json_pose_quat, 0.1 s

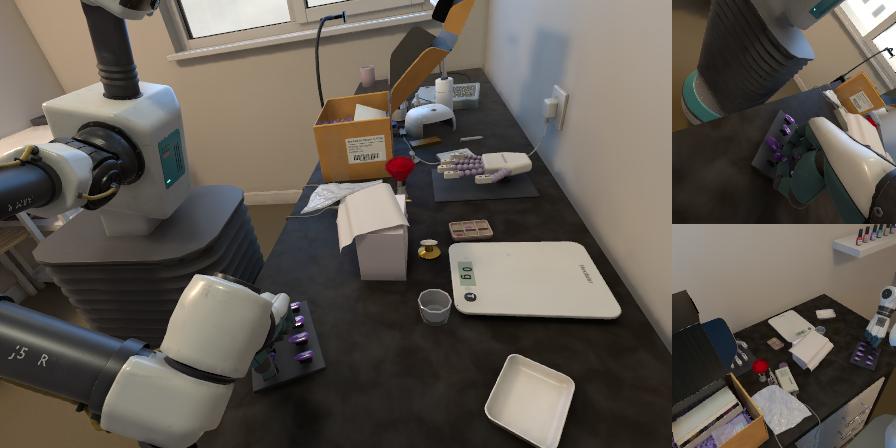R 417 -376 785, 8 4 -100, -39 92 1, 2, tips 17 34 106, 18 58 108, 6 45 63, -10 43 56, -22 41 51. Base. Camera 613 -660 1195, -19 81 -55, 98 13 -16
{"arm": {"position": [0.417, -0.376, 0.785], "rotation": [0.045, -0.198, 0.979, 0.013], "gripper": 0.002, "thumb": [0.017, 0.034, 0.106], "index": [0.018, 0.058, 0.108], "middle": [0.006, 0.045, 0.063], "ring": [-0.010, 0.043, 0.056], "little": [-0.022, 0.041, 0.051]}, "base": [0.000, 0.000, 0.000]}

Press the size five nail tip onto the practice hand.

{"arm": {"position": [0.421, -0.379, 0.804], "rotation": [0.044, -0.181, 0.983, 0.009], "gripper": 0.000, "thumb": [0.018, 0.042, 0.102], "index": [0.019, 0.052, 0.105]}}
